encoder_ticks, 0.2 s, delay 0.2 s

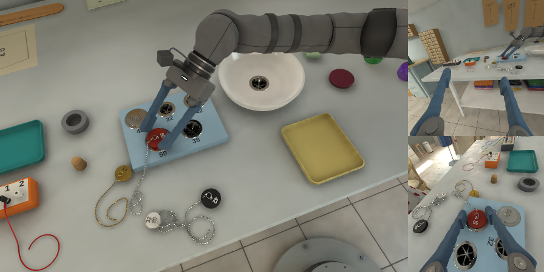R joints 44 37 -40 79 -110 66 -64, 683 -158 45, 40 71 -59, 87 -49 0, 48. L joints -27 53 17 120 135 -30 94, 489 322 147, 77 -64 -7, -61 -70 -35, 124. Camera 472 110 572, 18 -47 -86, -96 -28 -4
2551,2467,1589,2949,796,2799,1320,48,1738,2650,2237,3413,3585,1702,3115,124

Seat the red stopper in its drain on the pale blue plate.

2549,2466,1589,2946,797,2796,1317,58,1738,2650,2237,3413,3585,1702,3115,124
